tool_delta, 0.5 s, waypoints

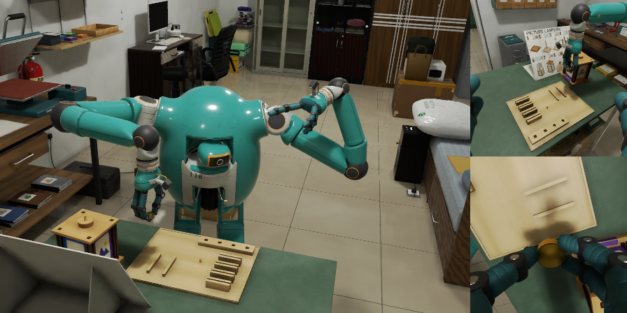R -220 694 1151, 1 100 0, -54 1 -84, 18, tips 0 -18 145, 12 17 146, -12 19 146. L 185 460 1343, -74 29 -61, -64 -3 77, 126, tips 0 75 145, 12 -74 147, -12 -74 147. Base. Camera 873, 2 40 92, 100 -4 0

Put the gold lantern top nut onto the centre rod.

R409590461499498431485t500512496i500490497m500491497 L500500500500500500500 B500500500
